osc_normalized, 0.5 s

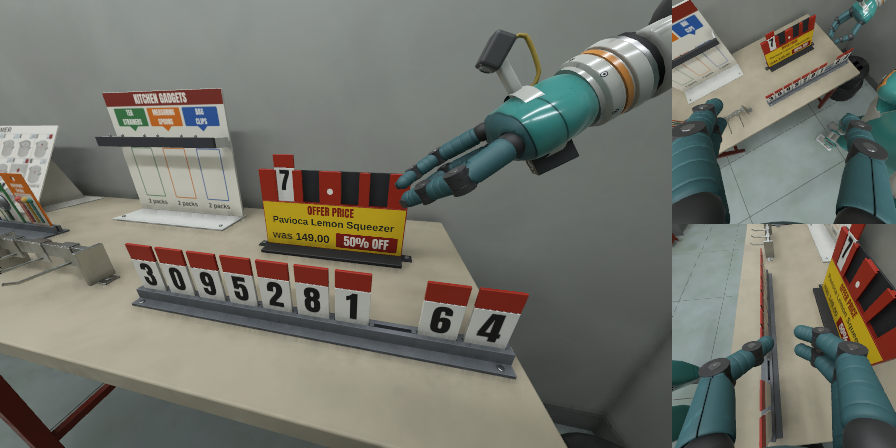R 440 -115 989, 29 75 -60, 94 -35 1, 22, tips 0 -20 145, 12 19 147, -12 19 146. L 293 319 1282, 50 -42 -76, -74 -66 -13, 126, tips 0 75 145, 12 -74 147, -12 -74 147. Base. Head -5 23. Camera 200 -7 1054, 92 -7 -39, -8 -100 0

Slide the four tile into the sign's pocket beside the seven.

[-0.387, -0.448, -0.215, 0.015, -0.006, 0.006, 0.65, 0.000, 0.000, 0.000, 0.000, 0.000, 0.000, 0.000, 0.000, 0.000, 0.000, 0.000, 0.000, 0.000, 0.000, 0.000, -1.00, 0.000, 0.000, 0.000, 0.000, 0.000, 0.000, 0.000, 0.000, 0.000, 0.000, 0.000, 0.000, 0.000, 0.000]
